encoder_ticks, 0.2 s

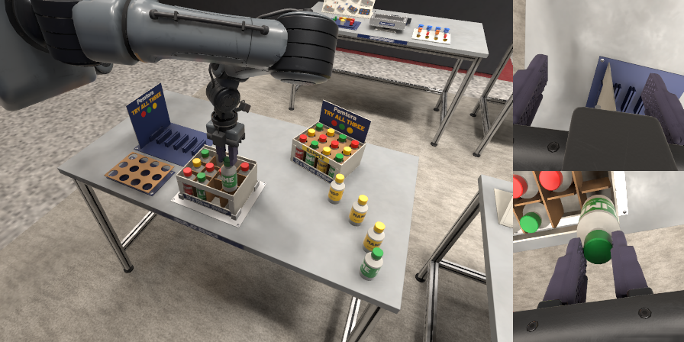R joints 86 58 -119 128 -65 -21 -39, 306 -266 235, 0 0 -100, 26 -97 0, 27. L joints 33 2 28 79 -37 -109 28, 576 392 285, 7 0 -100, 32 -95 2, 94. Torso joints 650. Base. Camera -164 -766 826, 56 46 -68, 64 -77 1
3025,2706,697,3509,1308,1806,1609,27,2421,2073,2364,2946,1629,803,2371,94,650,0,0,2048

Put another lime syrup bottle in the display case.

3012,2702,694,3498,1320,1797,1598,0,2421,2073,2364,2946,1629,803,2371,94,650,0,0,2048
